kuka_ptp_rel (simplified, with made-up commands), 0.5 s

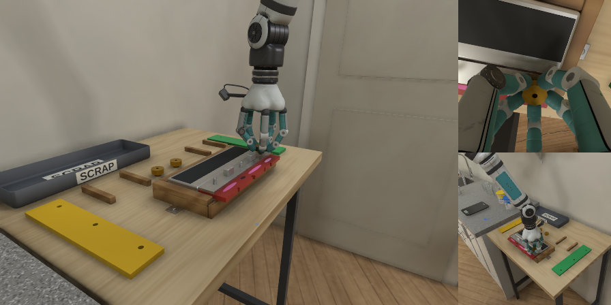R joints 42 50 104 0 26 110, 435 -341 65, 0 0 -100, -88 -47 0, 24, tips 0 -19 145, 18 -7 145, 12 16 146, -13 16 145, -18 -6 145. Torso joints 882. Base. Camera 396 293 258, 17 -93 -32, -98 -19 3

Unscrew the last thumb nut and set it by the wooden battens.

PTP_REL {A1 -0.02, A2 0.11, A3 -0.16, A4 0.03, A5 0.12, A6 -56.75}
GRIP(8.8)
